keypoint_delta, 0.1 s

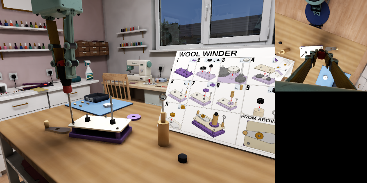R -223 48 546, 0 100 0, -88 0 47, 31. Base. Camera 270, -1 22 98, 100 4 0

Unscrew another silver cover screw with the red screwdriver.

R499500501469500509531500491 B500500500
